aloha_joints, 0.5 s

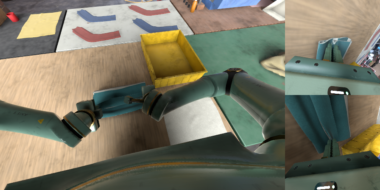R joints 65 29 -92 133 63 -128 52, 400 -80 830, 59 1 -81, 81 0 59, 4. L joints 87 40 -119 143 54 -111 59, 382 152 830, 60 -1 -80, 80 -1 60, 8. Torso joints 272. Base. Camera 158 -13 1289, 48 -10 -87, -20 -98 0
[1.515, 0.697, -2.071, 2.495, 0.950, -1.933, 1.024, 0.07, 1.126, 0.506, -1.611, 2.322, 1.103, -2.242, 0.913, 0.03, 0.272, 0.000, 0.000, 0.000]

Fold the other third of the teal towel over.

[1.546, 0.699, -2.043, 2.482, 1.042, -1.891, 0.982, 0.21, 1.144, 0.504, -1.581, 2.311, 1.182, -2.240, 0.896, 0.17, 0.271, 0.000, 0.000, 0.000]
